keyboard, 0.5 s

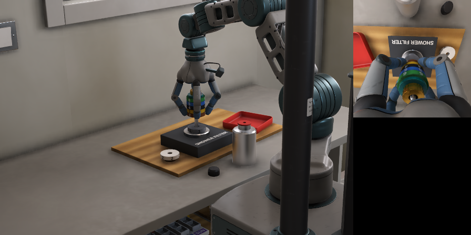R 40 576 1696, 0 100 0, -100 0 -2, 47, tips 0 -32 157, 34 0 157, 0 34 158, -33 0 157. Base. Camera 702, -1 33 94, 100 3 0

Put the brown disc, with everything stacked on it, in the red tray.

> r61 x15
